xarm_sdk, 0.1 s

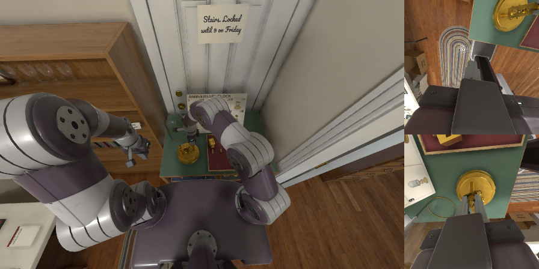R 447 35 146, 1 0 -100, -99 -11 -1, 17. L 280 240 325, 0 0 -100, 0 -100 0, 0. Base. Camera 20 -22 902, 54 -1 -84, -3 -100 -1
right.set_servo_cartesian([446.9, 34.5, 146.0, -179.7, 0.2, -83.8])
right.set_gripper_position(152)
left.set_servo_cartesian([280.5, 240.0, 325.0, 179.9, -0.3, 0.0])
left.set_gripper_position(0)
base.move(0.0, 0.0, 0.0)

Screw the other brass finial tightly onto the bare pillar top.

right.set_servo_cartesian([447.0, 33.2, 146.6, -179.7, 0.3, -110.8])
right.set_gripper_position(75)
left.set_servo_cartesian([280.1, 239.9, 325.1, 179.9, -0.3, 0.0])
left.set_gripper_position(1)
base.move(-0.1, 0.0, 0.0)
